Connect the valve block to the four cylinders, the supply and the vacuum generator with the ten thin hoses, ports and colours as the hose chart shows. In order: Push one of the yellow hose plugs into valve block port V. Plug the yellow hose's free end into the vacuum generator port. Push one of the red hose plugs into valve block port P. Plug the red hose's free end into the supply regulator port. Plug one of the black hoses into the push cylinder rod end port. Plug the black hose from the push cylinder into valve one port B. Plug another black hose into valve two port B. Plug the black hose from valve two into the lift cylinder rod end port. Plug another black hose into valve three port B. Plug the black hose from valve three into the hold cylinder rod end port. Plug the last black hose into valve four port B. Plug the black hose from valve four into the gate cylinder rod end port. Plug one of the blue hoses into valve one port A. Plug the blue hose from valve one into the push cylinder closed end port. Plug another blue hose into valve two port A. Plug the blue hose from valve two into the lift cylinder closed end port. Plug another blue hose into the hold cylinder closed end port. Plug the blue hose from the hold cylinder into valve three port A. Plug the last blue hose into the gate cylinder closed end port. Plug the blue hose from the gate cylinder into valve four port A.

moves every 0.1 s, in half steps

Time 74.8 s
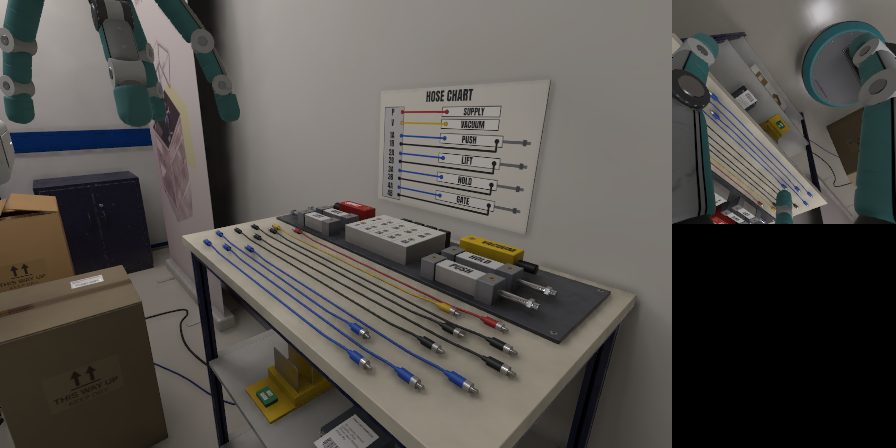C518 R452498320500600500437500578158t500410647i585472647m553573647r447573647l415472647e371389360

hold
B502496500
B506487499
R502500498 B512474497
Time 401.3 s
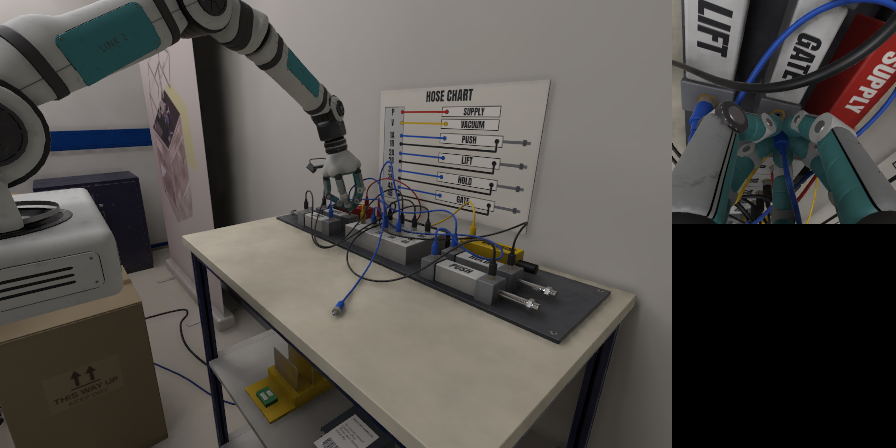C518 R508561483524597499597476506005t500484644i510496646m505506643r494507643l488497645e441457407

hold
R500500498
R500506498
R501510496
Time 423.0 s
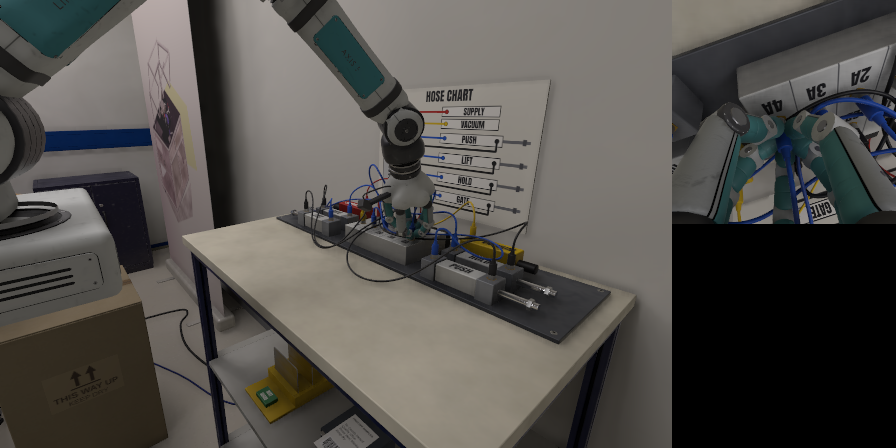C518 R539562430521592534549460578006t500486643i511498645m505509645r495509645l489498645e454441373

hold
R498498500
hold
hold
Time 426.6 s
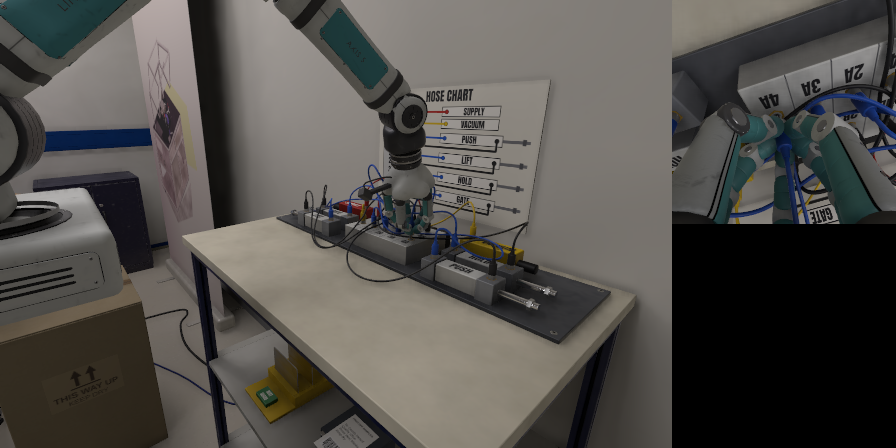C518 R539560431518595526551469580006t500486643i511498645m505508645r494509645l489498645e454442375

hold
hold
hold
R498504498
R498510498
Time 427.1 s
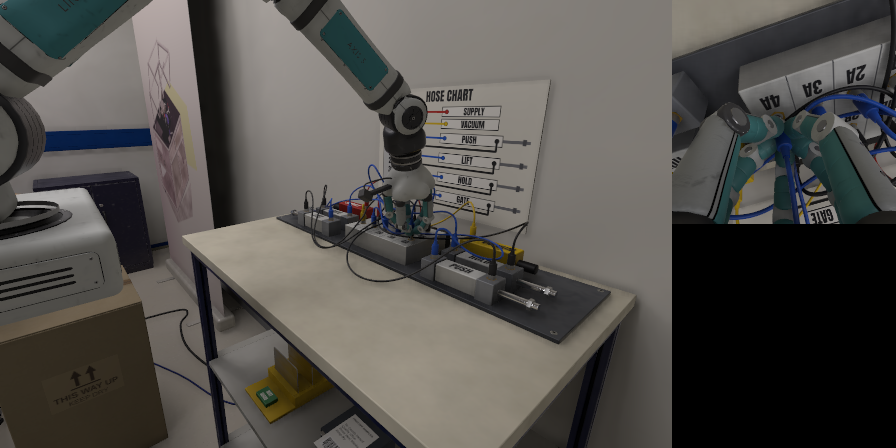C518 R539560430518595526551469580006t500486643i511498645m505508645r495508644l489498645e454442375

R498512498
R498516500
R498518500
R498522500
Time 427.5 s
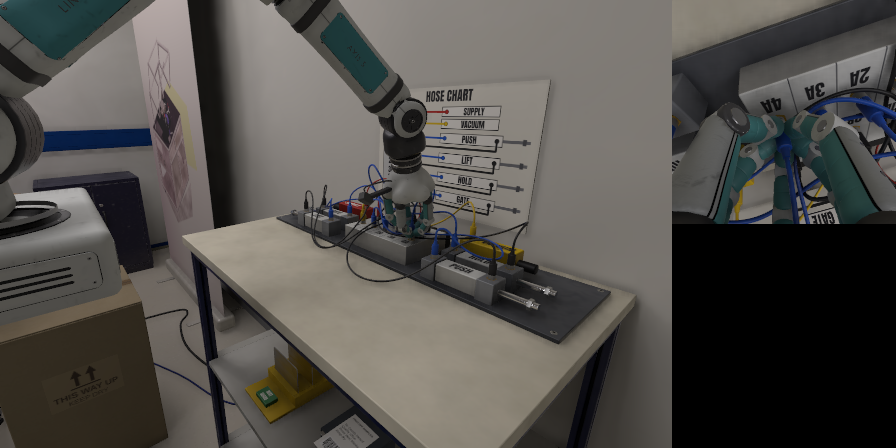C518 R539561430518595526551468580006t500486643i511498645m505508645r494508644l489498645e455443376

R498524498
R496526497
R498526500
R496522499
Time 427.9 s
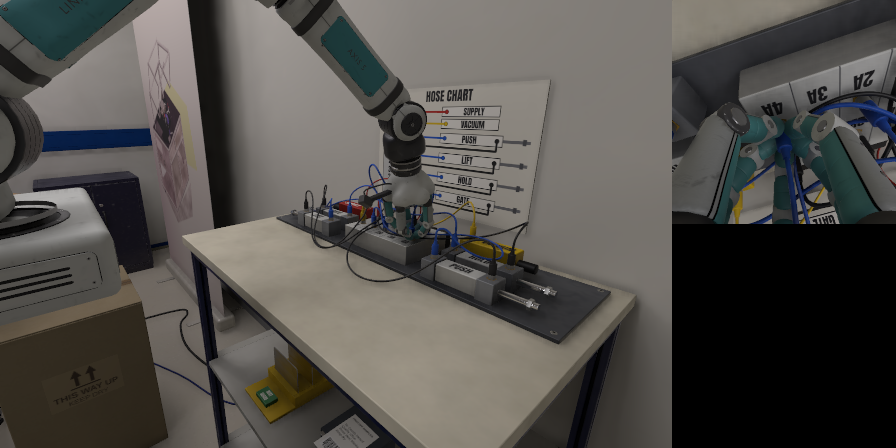C518 R539563430518595526551468580006t500486643i511498645m505508645r494508644l489498645e455443376

hold
hold
R498514500
R498506500
R498502500
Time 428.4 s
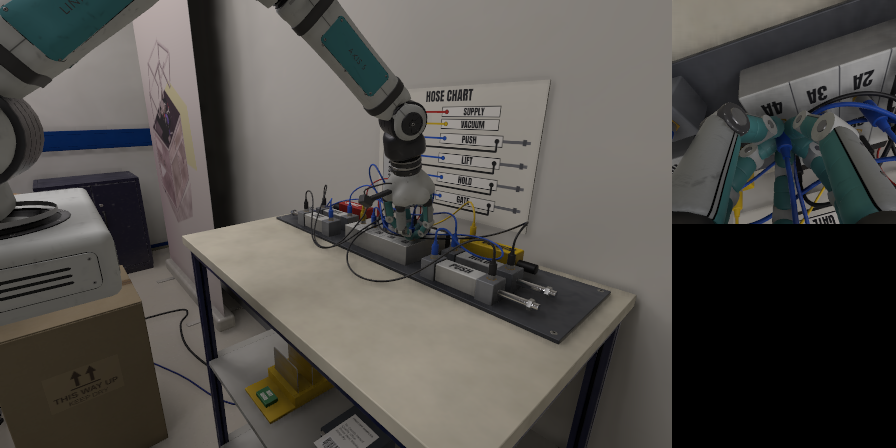C518 R539563430518595526551469580006t500486643i511498645m505508645r494508645l489498645e455443376

R498498500
R498496500
R498494498
hold
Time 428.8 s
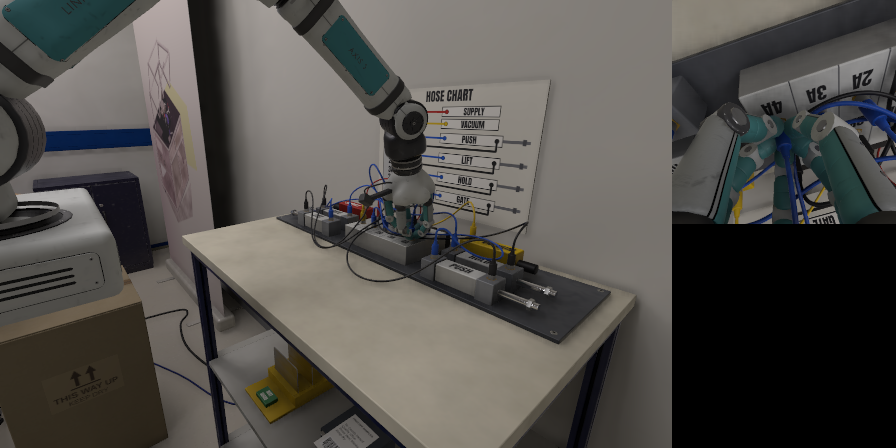C518 R539563430517595526551469580006t500486643i511498645m505508645r494508645l489498645e455443376

hold
hold
R498502500502500498500
R498508500
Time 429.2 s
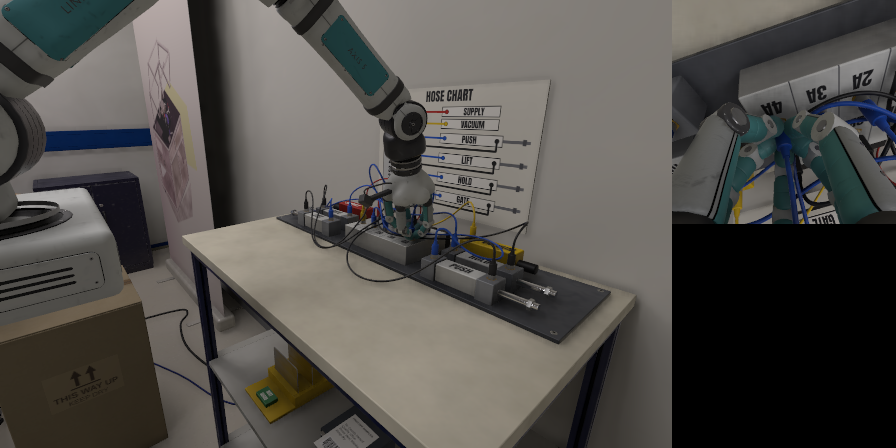C518 R539563430518595526551468580006t500486643i511498645m505508645r494508644l489498645e455443376

R498512500
R498516500
R498518500500500500500
hold
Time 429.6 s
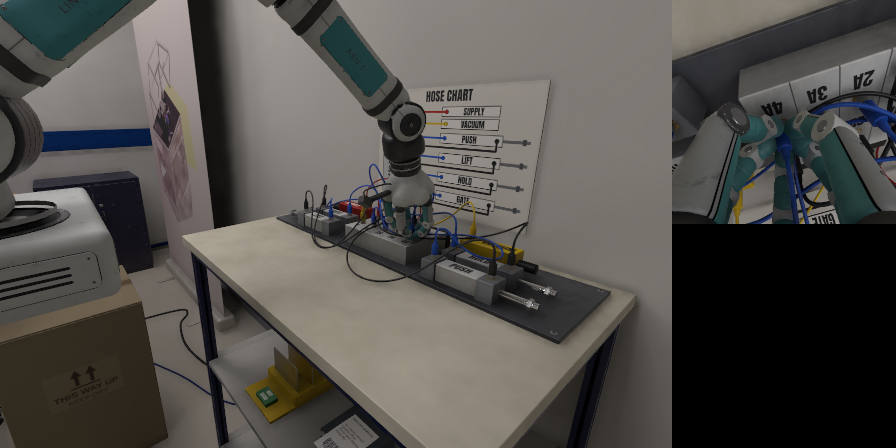C518 R539563430519594527550467580006t500486643i511498645m505508645r494508645l489498645e455443376

hold
R498510500
R498506500i469509475r517476477l531508475
R496502499t500512493i477506483m488482484r512483484l523506483
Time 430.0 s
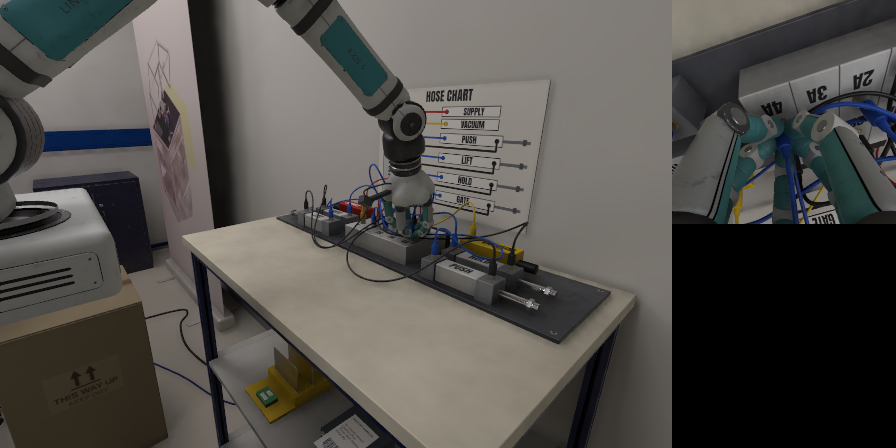C518 R539563430519595526551468580006t500486643i511498645m505508645r494508645l489498645e455443376

R496500499t500501499i495500495m498497496r502497496l506500495
R498498498t500493503i508496501m506508502r494508502l493496501
Rt500492503i510496501m508510502r493509502l491495501
Rt500492503i510495502m508510502r492510503l490495502
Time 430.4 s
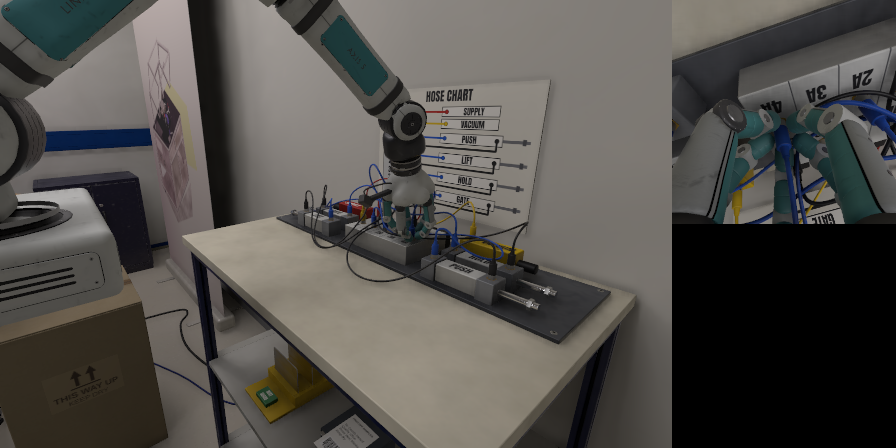C518 R539562431518595526551468580022t500480646i518494646m511515646r489515646l482494646e455443375

R496498497t500495502i505498501m504505501r496504501l495498501
Rr499501501
Rr501499500l501500500
R498496500t500494502i502500500m502502501r499501500l499500500
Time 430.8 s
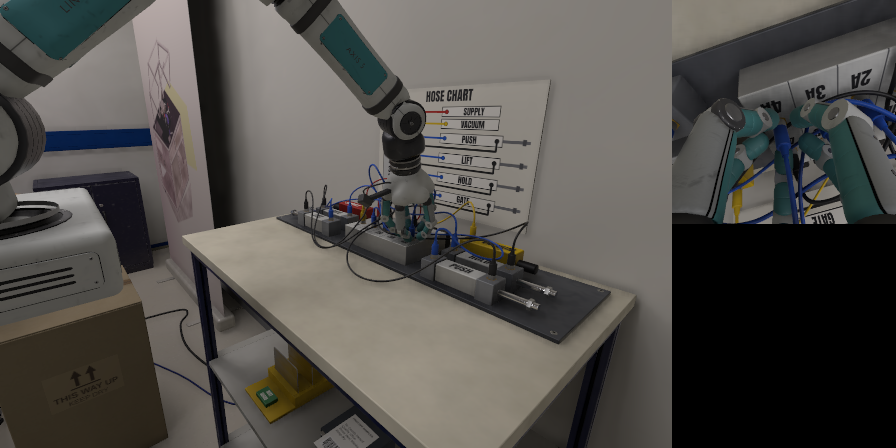C518 R539562431518595526551468580028t500479646i521493646m513518646r487518647l479493647e455442375

R498472498t500489501i505499500m504506500r497504499l495499500
R498442498t500485501i508498500m507509500r495507500l492498500
R498412498t500490499i510497500m506509500r494509500l490497500
R498394498t500493499i511496500m506508500r493510500l489496500
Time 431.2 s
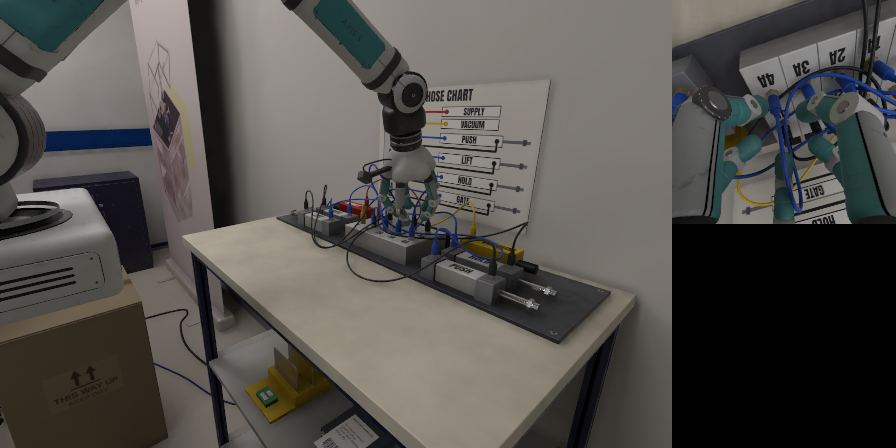C518 R539551430519595527551468580048t500465647i528491646m519526646r482524647l472491646e450438373

R501382496498504502500r495507500
R499378492495508503500
R494386473493510507500
R488400446491510507500
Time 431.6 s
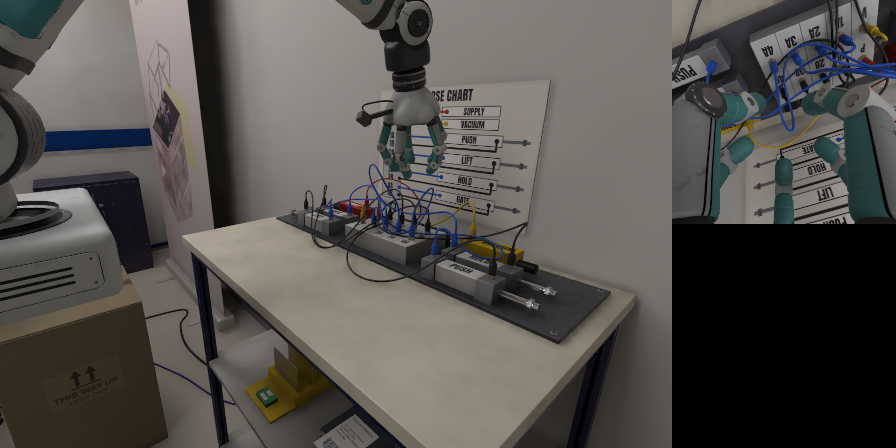C518 R538522426517596522556472578060t500462646i536488646m522530646r478531647l464488647e442431369

R482432413491512509500
R478466388490514511500
R477488380490514511500
R477496378488514510500
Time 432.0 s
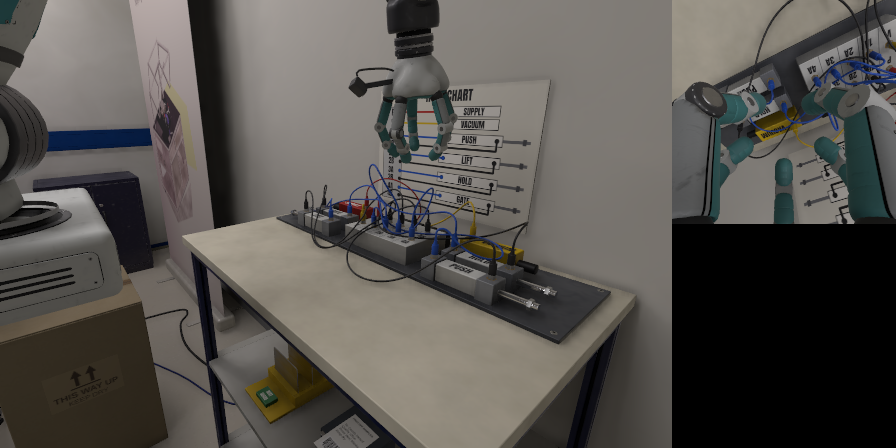C518 R534515406513598515565481574060t500462646i536488646m522531646r477531647l464488647e435425360

R475500377488516510500
R475502377488516510500
R475502377490514511500
R475502379492512511500
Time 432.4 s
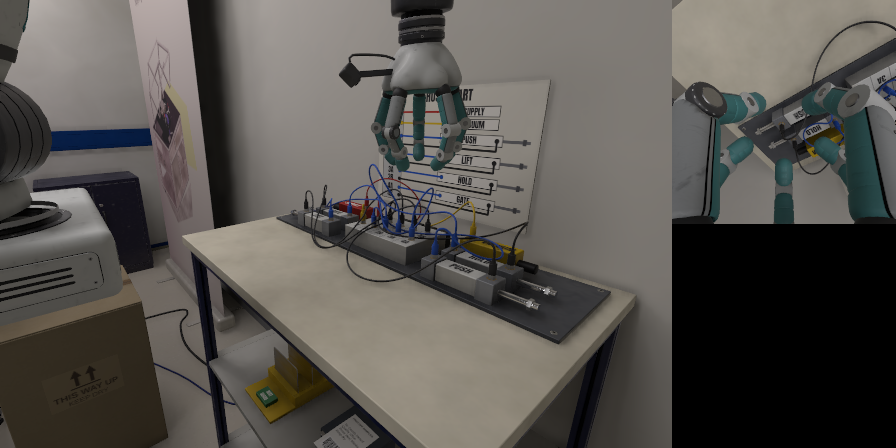C518 R527516375505600506575492566060t500462646i536488646m522531646r477531647l464488647e430421353

R476502385493510509500
R476502396493510507500
R480500410493508505500
R482500425495504503500
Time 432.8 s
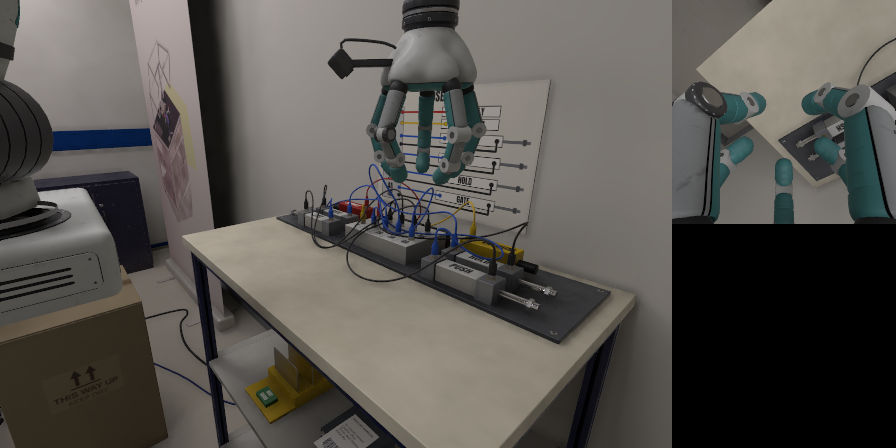C518 R523516354501600501579498561060t500462646i536488646m522531646r477531647l464488647e427420348

R488500442
R490500458
R493500477
hold
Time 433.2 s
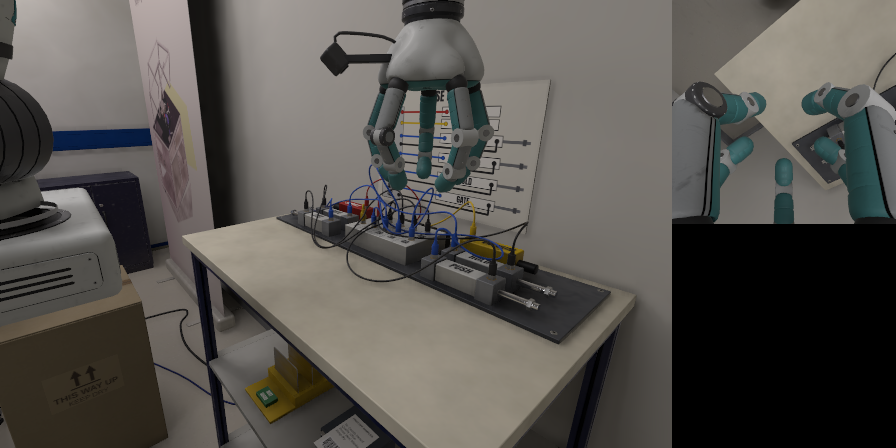C518 R521516346501600501579499561060t500462646i536488646m522531646r477531647l464488647e425419346

hold
hold
hold
hold
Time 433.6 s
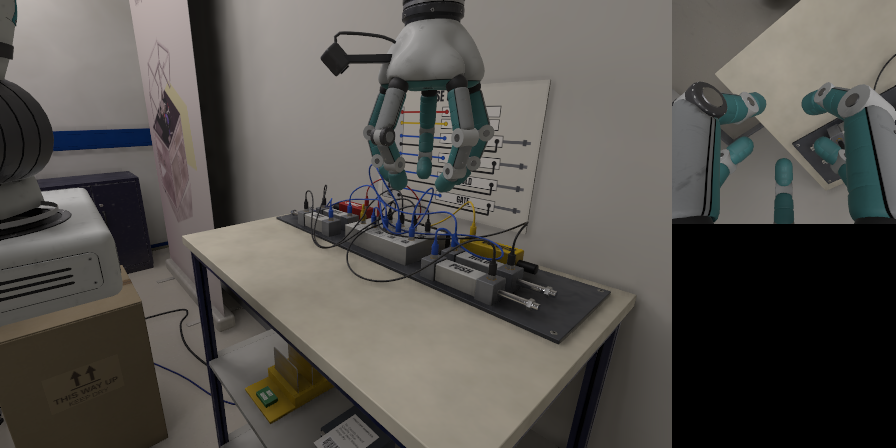C518 R521516346501600501579499561060t500462646i536488646m522531646r477531647l464488647e425419346

hold
hold
hold
hold
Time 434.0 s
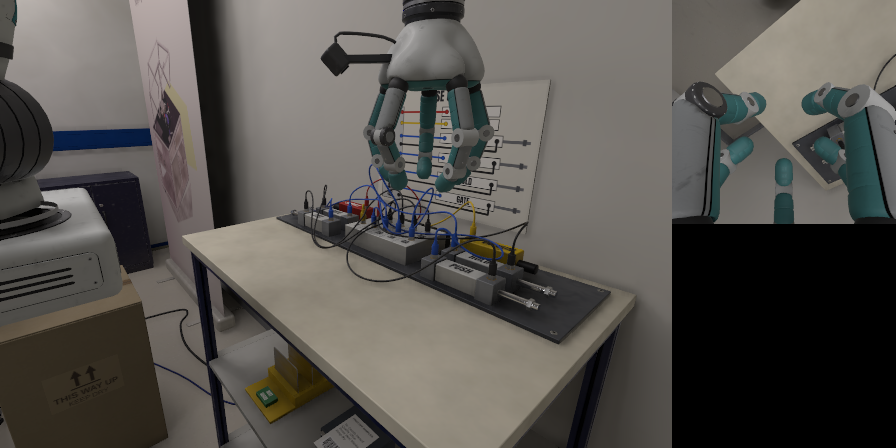C518 R521516346501600501579499561060t500462646i536488646m522531646r477531647l464488647e425419346

done
